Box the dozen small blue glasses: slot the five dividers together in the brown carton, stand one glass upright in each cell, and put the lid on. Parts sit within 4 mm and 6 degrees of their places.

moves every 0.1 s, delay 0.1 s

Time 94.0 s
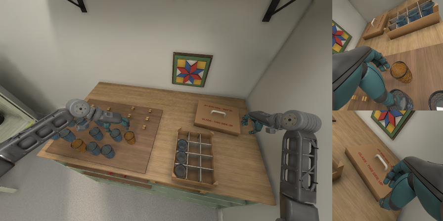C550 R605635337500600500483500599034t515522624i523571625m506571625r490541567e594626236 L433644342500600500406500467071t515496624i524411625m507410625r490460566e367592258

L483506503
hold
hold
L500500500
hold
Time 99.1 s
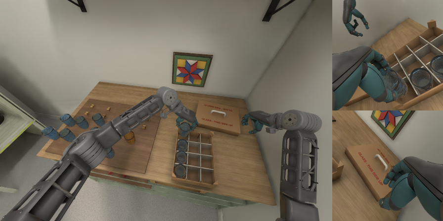C550 R606634337500600500483500599034t515522624i523571625m506571625r490541567e594626236 L527643342500600500401500516046t515486624i524425625m507424625r490457556e435605293

L500529500
L501527499
L500523500
L500517500
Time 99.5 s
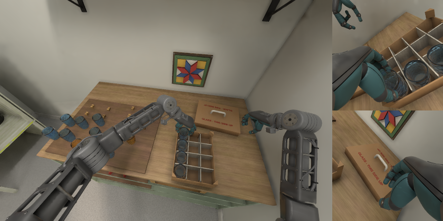C550 R606634337500600500483500599034t515522624i523571625m506571625r490541567e594626236 L527654342500600500401500516046t516486624i524425625m506424626r490457556e436609291

L500512501
L500506500
Lt500485498i499507499
hold
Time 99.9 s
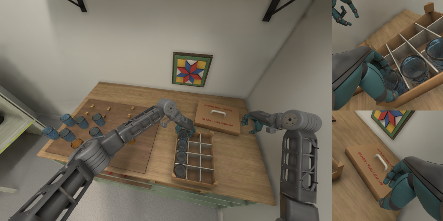C550 R606634337500600500483500599034t515522624i523571625m506571625r490541567e594626236 L527658342500600500401500516046t516486624i524425625m506424626r490457556e437610290

hold
L500501501t500488498i499506499m500506498
L500502501t500496500i500502500m500502500
Lt500501500i500499500m500499500
Lt500503500i500497500m500497500
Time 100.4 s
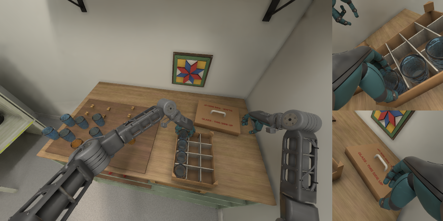C550 R606634337500600500483500599034t515522624i523571625m506571625r490541567e594626236 L527658342500600500401500516047t516487624i524425625m506424626r490457556e437610290

Lt500505500i500495500m500495500
L500499499t500512500i500487500m500486500r500502504
L499491499t499509500m500489500r500501505
L496482499t499503500m500493499r500501505e492492504
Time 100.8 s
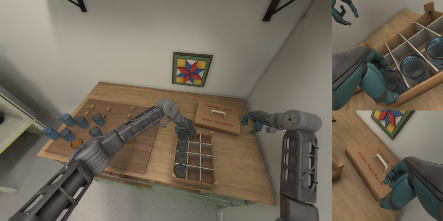C550 R606634337500600500483500599034t515522624i523571625m506571625r490541567e594626236 L527658342500600500401500516066t516495625i524415626m506414626r490458558e437610290

L482474497500501500500r500501506
L466473493
L453479489500502500500r500501504
L448486487499504500500
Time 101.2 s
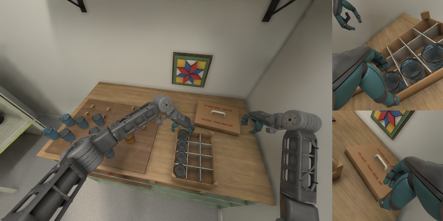C550 R605635337500600500483500599034t515522624i523571625m506571625r490541567e594626236 L518648340500600500401500517070t515496625i524411625m506410625r490459564e424608290

L446491487499505500500
L445494487499505500500
L445496487500505500500e454495485
L445498487499505501500
